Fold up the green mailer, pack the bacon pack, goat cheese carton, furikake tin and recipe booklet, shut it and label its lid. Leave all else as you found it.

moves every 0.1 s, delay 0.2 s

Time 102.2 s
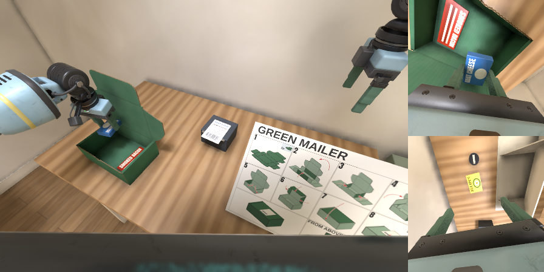C547 R599570349500600500468500405108e628539281 L413614365504598517403500523049e379560285 E501547

L495532497500498500500
L496540497
L499538499500499500500
L500538500
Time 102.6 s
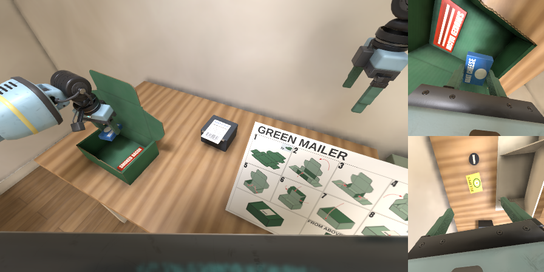C547 R599570349500600500468500405108e627539281 L412619364504598517402500522049e379562285 E501547

L500537500
L500529500
L500518500
L500508500
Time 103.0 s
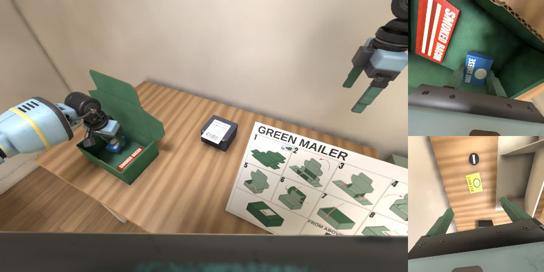C547 R599570349500600500468500405108e627539281 L411637364504599517402500521049e381569285 E501547

hold
hold
hold
Re501496499
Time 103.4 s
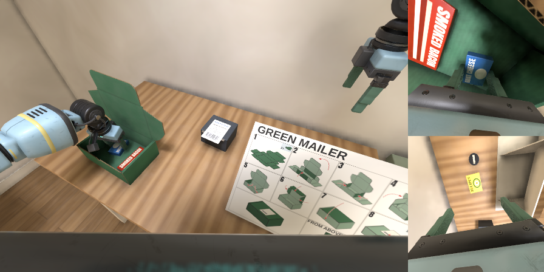C547 R599570349500600500468500405108e627539282 L411642364504598517402500521049e382571285 E501547

Re502491497
Re502486496
Re501484495
Re501483495
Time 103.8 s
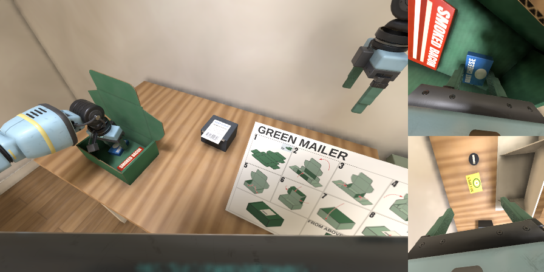C547 R599570349500600500468500405108e628537281 L411641364504598517402500521049e382571285 E501547

Re500483495
Re500485496
R499499501e499483496
Re498484496
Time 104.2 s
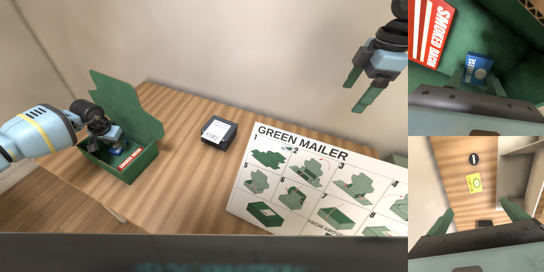C547 R599570349500600500468500405108e628530279 L411641364504598517402500521049e382571285 E501547

Re497483496
Re497483495
Re496483497
Re495482497
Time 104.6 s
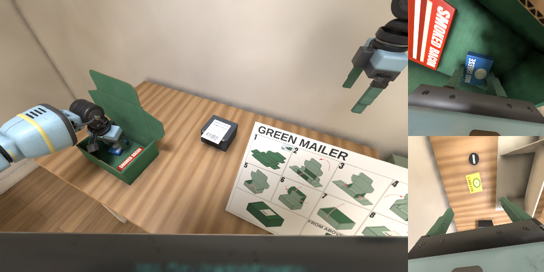C547 R599569349500600500467500405108e627523277 L412642364504598517402500521049e382571285 E501547

R499499501500499501500e494482497
R499499500e493481497
R500500500500500500500e495487498
Re498496500
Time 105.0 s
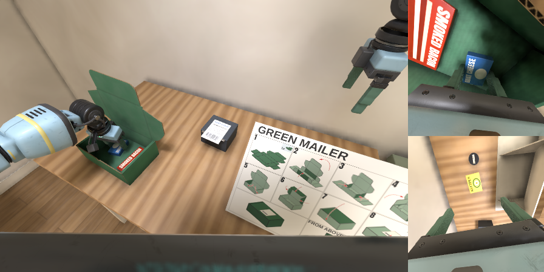C547 R599569349500600500468500405108e625516276 L412641364504598517402500521049e382571285 E501547

hold
hold
hold
hold
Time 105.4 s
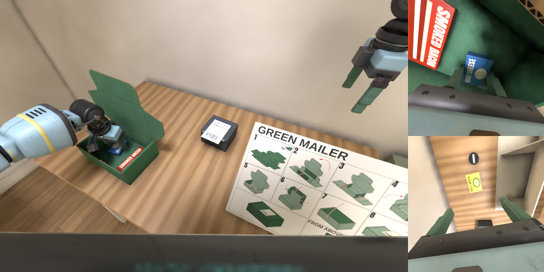C547 R599569349500600500468500405108e624512275 L412641364504598517402500521049e382571285 E501547

L500503500500500500513
hold
hold
hold
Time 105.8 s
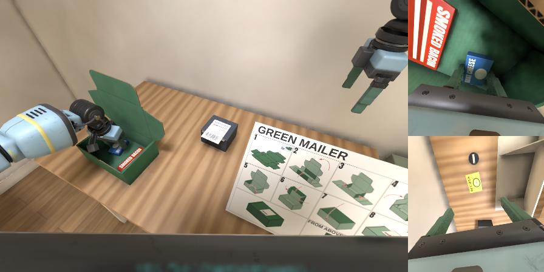C547 R599569349500600500468500405108e624512275 L412642364504598517402500521050e382571285 E501547

R500510500 L500487500
R501528501e508522504 L500466500
R502540501e510530506 L500451500
R502544502 L500447500
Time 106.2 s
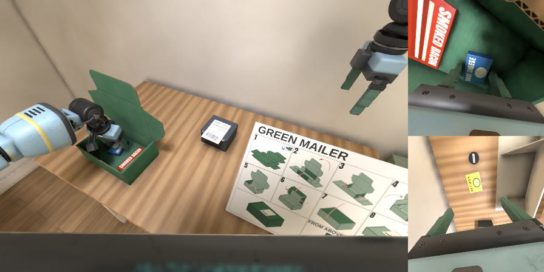C547 R599572349500600500468500405108e624513275 L412638364504598518402500521062e382570285 E501547

R500542502 L495447497499499500500
R500543501 L488450493499497500500
R501543501e502523506 L480455487500495500504
R501543501 L473459483500493500500
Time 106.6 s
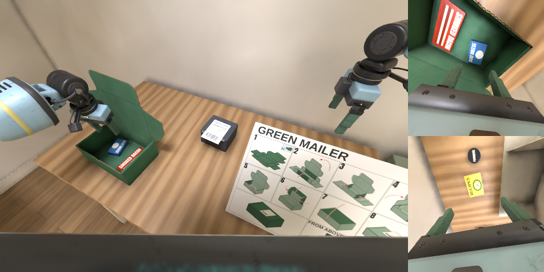C547 R599589349500600500468500405108e627524277 L411618363504598517402500520062e377561283 E501547

R501543501 L469462481500492500500
R501543502 L468464480499492500500
R500543502 L467463480499492500506
R500543501e494515509 L467464480500492500500
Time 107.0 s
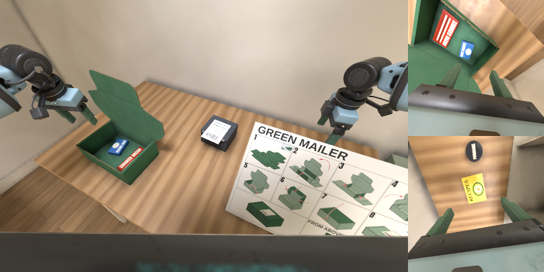C547 R600610350500600500468500405108e627533280 L398597355502598518400500509066e370554276 E501547

R501533501 L468464480500492500500
R500514501 L467462480500492500500
R500503500 L467463479499491500507
L467463479499491500500
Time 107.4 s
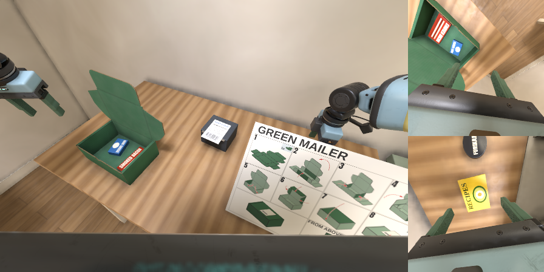C547 R600625351500600500468500405108e625540284 L386583348500598518400500498072e364548266 E501547

L468463480500492500500
L468463480500492500500
L475472484499494500500
L488487493
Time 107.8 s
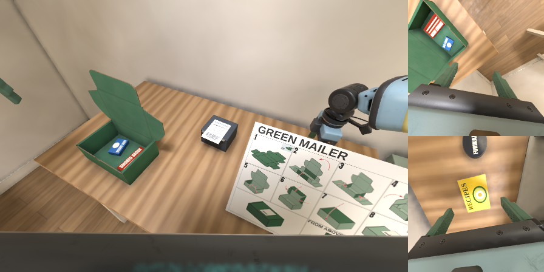C547 R600626351500600500468500405108e625540284 L370564337498598518401500484079e361543259 E501547

L498498500500499501503
hold
hold
hold
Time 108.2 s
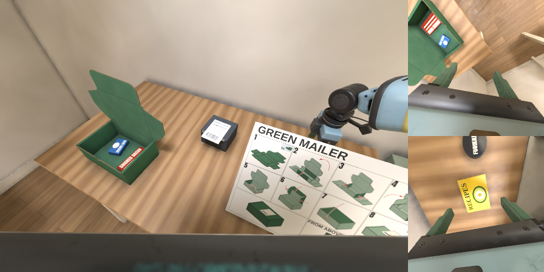C547 R600626351500600500468500405108e625540284 L365559334497598517402500480082e360541258 E501547

hold
L500500500
hold
L499499500
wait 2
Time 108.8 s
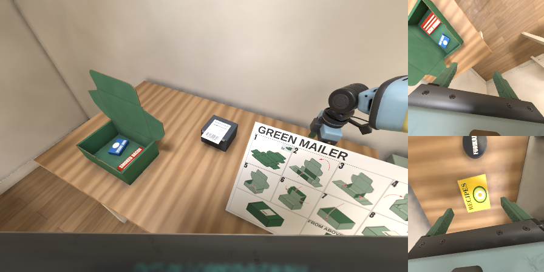C547 R600626351500600500468500405108e625540284 L365559334496598517402500480082e360541258 E501547

hold
R501515500
R502530500
R501536500
R501533501
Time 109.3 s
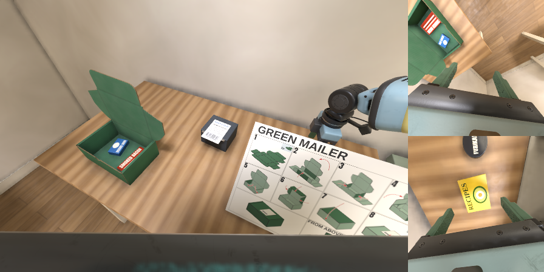C547 R600626351500600500468500405108e625541285 L365559334496598517402500480082e360541258 E501547

R500526500
R500518500e495507506
R500509501500500500500 Le500497500
hold
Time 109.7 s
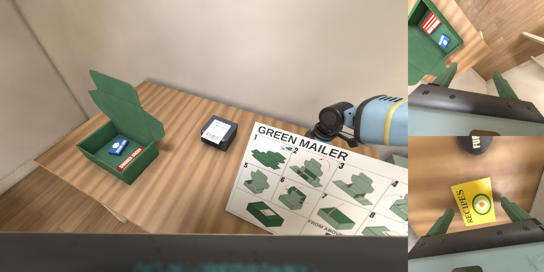C547 R600642351500600500468500405108e622549287 L365559334496598517402500480082e360541258 E501547

hold
R500501499500500500469
hold
hold
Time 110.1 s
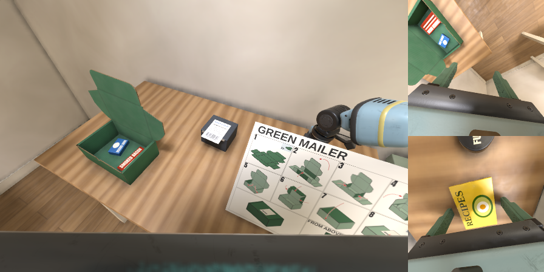C547 R600644351500600500468500405108e621549288 L365559335496598517402500480082e360541258 E501547

hold
hold
hold
R500501500499500500496
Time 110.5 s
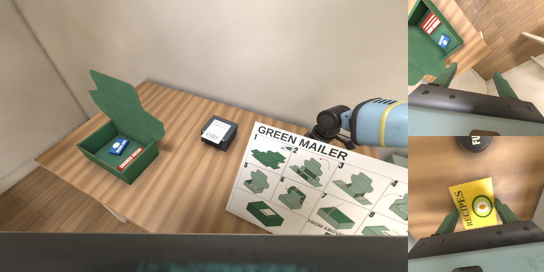C547 R600644351500600500468500405079e621549288 L365559335496598517402500480082e360541258 E501547

hold
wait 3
R500485500
R500468500
R500455501
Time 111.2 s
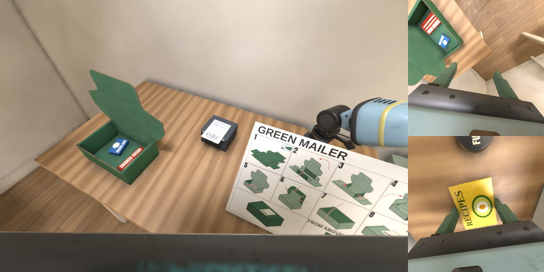C547 R600644351500600500468500405079e621549288 L365559335496598517402500480082e360541258 E501547

R500453500
R500451500e507476491
R500449500e506475491
R500447500500501500500e505478491
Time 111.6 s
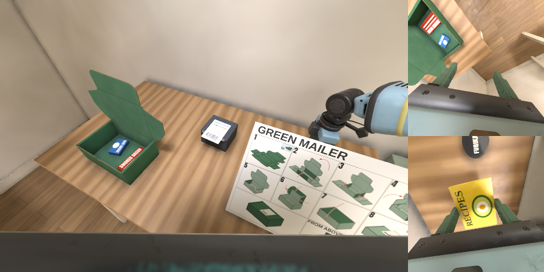C547 R600630351500600500468500405079e625542284 L365559334496598517402500480082e360541257 E501547

R500446500e503479491
R500447499500503500500e501480493
R499448499499506500500e500480493
R498448499499512500500e498480495
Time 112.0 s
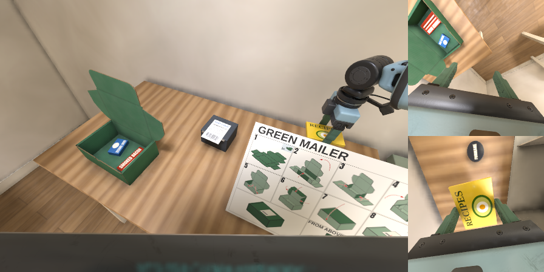C547 R600604351500600500467500406079e627531280 L365559334496598517402500480082e360541257 E501547

R497448499500517500500e497480496
R495450497500522500500e496480495
R493456494500526500500e496481495
R488462491500527500500
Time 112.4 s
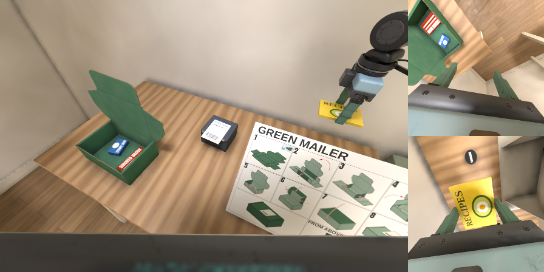C547 R600584350500600500455500411079e627523277 L365559334496598517402500480082e360541257 E501547

R484473487499527500500
R480480484500528500500
R477486480500528500500
R474491477500527500500e501488490
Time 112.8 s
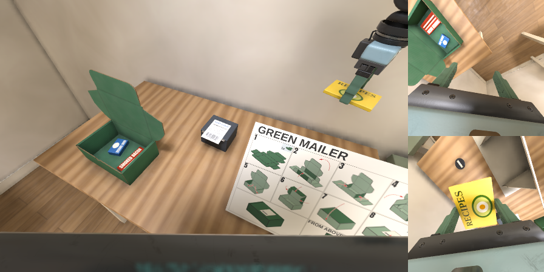C547 R595565346500600500421499438079e625515275 L365559334496598517402500480082e360541257 E501547

R472494476500528500500e499486491
R471496476500528500500
R473496478500526500500
R484498486500516501500
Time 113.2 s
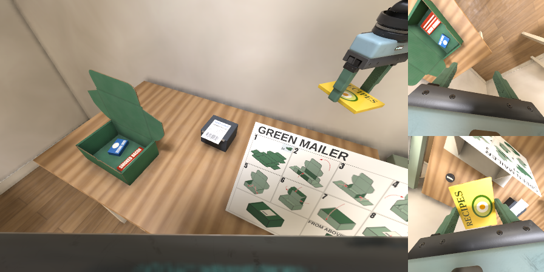C547 R584560336500600500403500476079e626510271 L365559334496598517402500480082e360541257 E501547

R495500495
hold
R500500501499500500500
hold
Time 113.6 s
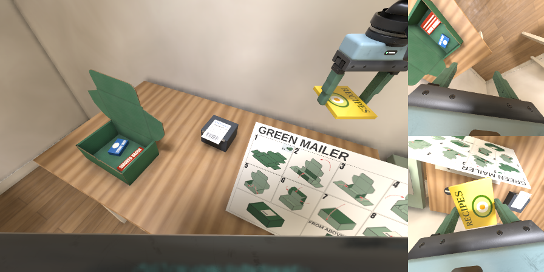C547 R576559330500600500400500500079e626508269 L365559334496598517402500480082e360541257 E501547

hold
B500500499
B499502494
B497504483
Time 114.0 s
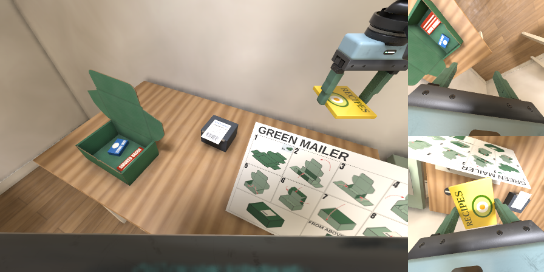C547 R576559330500600500400500500079e625508270 L365559334496598517402500480082e360541257 E501547

B495507470
B494510458
B492513448
B491515439
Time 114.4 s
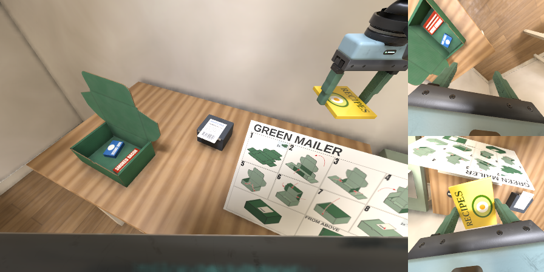C547 R576559330500600499400500500079e625508267 L365559334496598517402500480082e360541258 E501547

B490517432
B490518427
B489518425
B489518424
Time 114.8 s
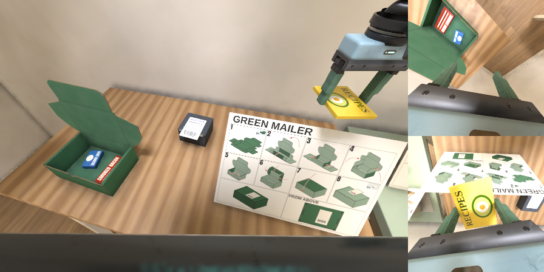C547 R576559330500600500400500500079e625508270 L365559334496598517402500480082e360541257 E501547

B490518425
B490517429
B491516435
B492514442
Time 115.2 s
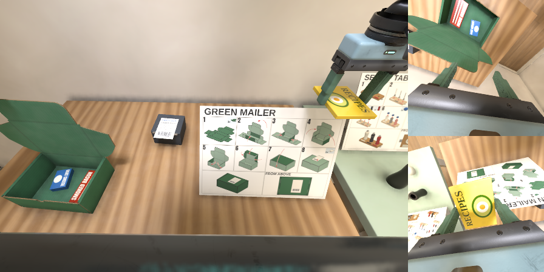C547 R576559330500600500400500500079e625508266 L365559334496598517402500480082e360541261 E501547

B493512451
B494509462
B496506474
B498503486
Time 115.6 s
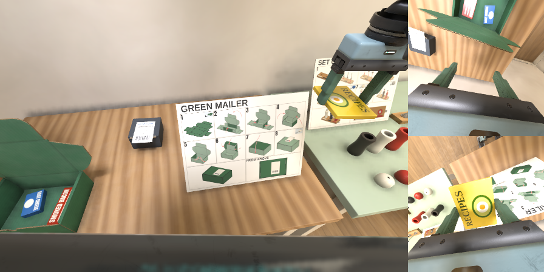C547 R576559330500600500400500500079e625508267 L365559334496598517402500480082e360541259 E501547

B499501494
B501499492
B503498483
B504497472
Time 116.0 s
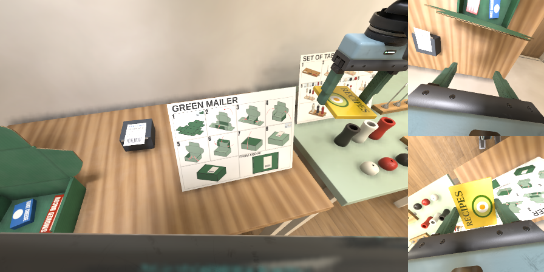C547 R576559330500600500400500500079e625508270 L365559334496598517402500480082e360541257 E501547

B506496463
B507496455
B508495447
B509494440
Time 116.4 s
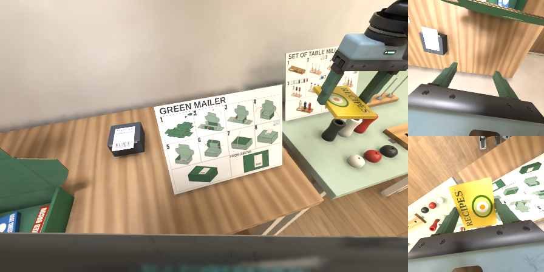C547 R576559330500600500400500500079e626508268 L365559334496598517402500480082e361541260 E501547

B509493434
B510493429
B511492425
B512492422
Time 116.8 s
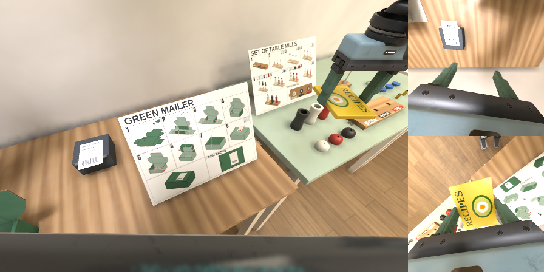C547 R576559330500600500400500500079e625508270 L365559334496598517402500480082e360541257 E501547

B512491419
B512491419
B511492420
B511492422
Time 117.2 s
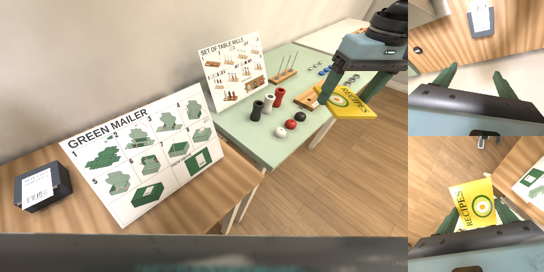C547 R576559330500600500400500500079e627508266 L365559334496598517402500480082e362541262 E501547

B511492424
B511492428
B510493433
B509494439
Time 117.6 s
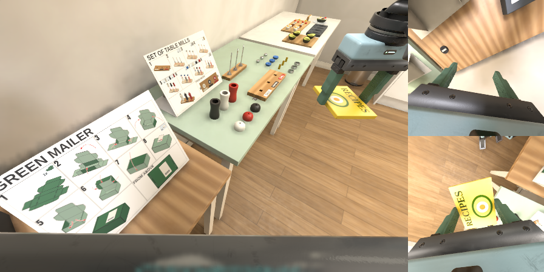C547 R576559330500600500400500500079e625508270 L365559334496598517402500480082e360541257 E501547

B508495446
B506495454
B505496462
B504497470
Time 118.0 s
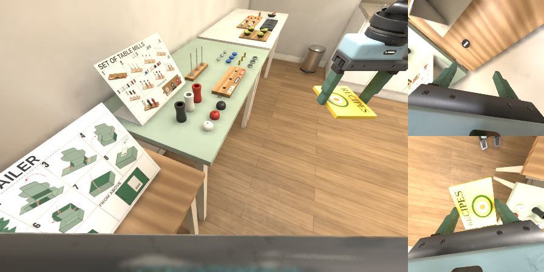C547 R576559330499600500400499500079e625508270 L365559334496598517402500480082e360541257 E501547

B503498480
B502499490
hold
hold
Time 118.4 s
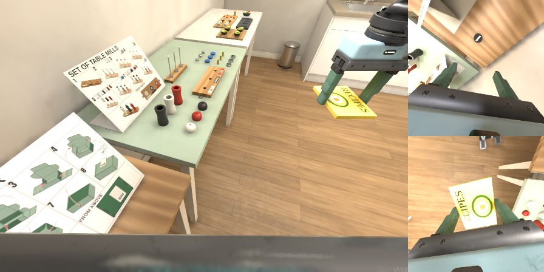C547 R576559330500600500400500500079e625508270 L365559334496598517402500480082e360541257 E501547

hold
hold
hold
L500521500
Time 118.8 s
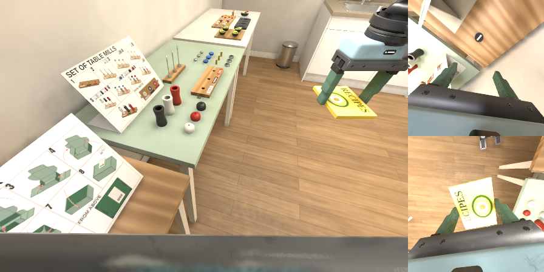C547 R576559330500600500400500500079e625508270 L365559334496598517402500480082e360541257 E501547

L499542500
L498551500
L498549501
L499549501
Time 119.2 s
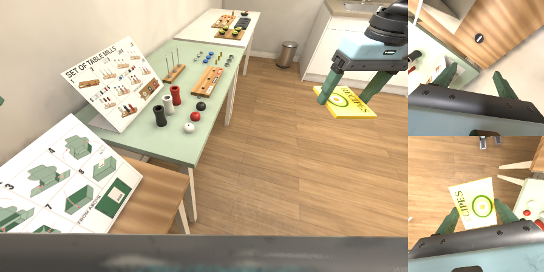C547 R576559330500600500400500500079e625508270 L365568334496598517402500480082e359543254 E501547

L499549500
L499550500
L498550500
L498549501
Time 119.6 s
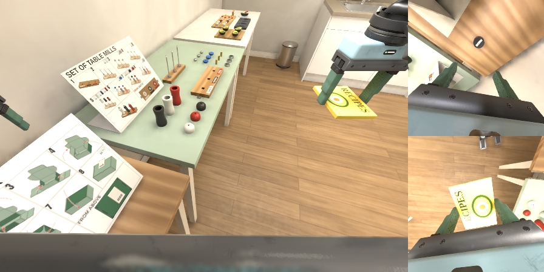C547 R576559330500600500400500500079e625508270 L364589334496598517402500480082e357547249 E501547

L499548501
L499550500
L499546500
L499528500
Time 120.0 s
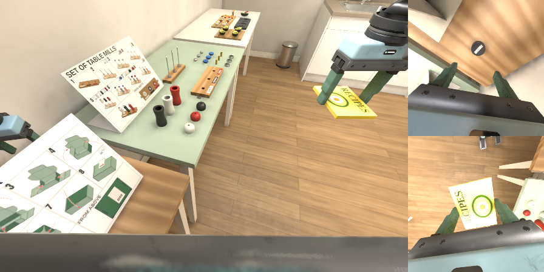C547 R576559330500600500400500500079e625508270 L364611334496598517402500480082e357551249 E501547

L500509500
hold
hold
L500514499
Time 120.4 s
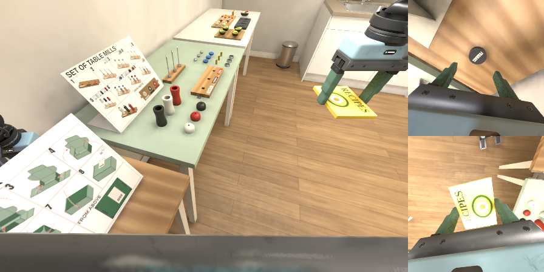C547 R576559330500600500400500500079e625508270 L363624334496598517402500480082e358554250 E501547

L500529499e502504506
L501536499
L501533500500500499500
L500527499
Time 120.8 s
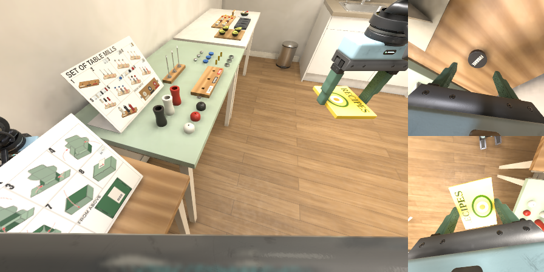C547 R576559330500600500400500500079e625508270 L363630334496598517402500480082e358555251 E501547

L500518500500500500500
L500509500
hold
hold
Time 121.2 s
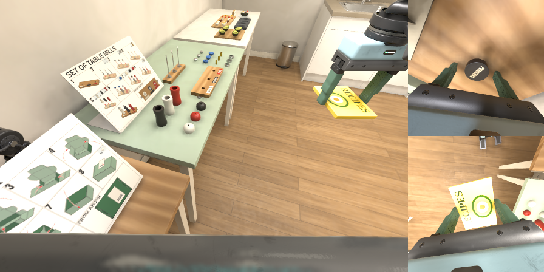C547 R576559330500600500400500500079e625508270 L363641334497599517402500480082e360559254 E501547

L500500500500500500468
hold
hold
hold
